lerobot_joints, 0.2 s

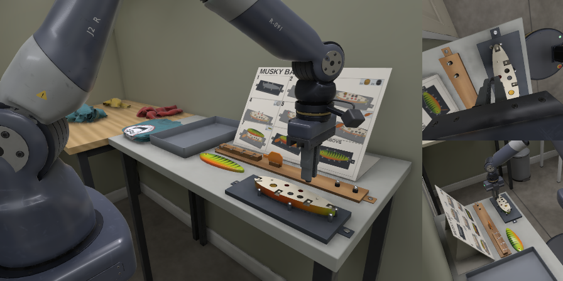R joints 25 44 81 0 55 64, 506 -211 78, 1 0 -100, -100 0 -1, 11. Torso joints 524. Base. Camera 40 -438 332, 62 71 -33, 74 -67 -6
{"j1.pos": 25.5, "j2.pos": 44.0, "j3.pos": 80.5, "j4.pos": 0.4, "j5.pos": 54.9, "j6.pos": 64.3, "grip.pos": 10, "t1.pos": 523.9, "forward.pos": 0.0, "left.pos": 0.0, "turn_left.pos": 0.0}

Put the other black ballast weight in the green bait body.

{"j1.pos": 27.4, "j2.pos": 41.3, "j3.pos": 86.1, "j4.pos": 0.3, "j5.pos": 52.2, "j6.pos": 62.4, "grip.pos": 8, "t1.pos": 523.9, "forward.pos": 0.0, "left.pos": 0.0, "turn_left.pos": 0.0}
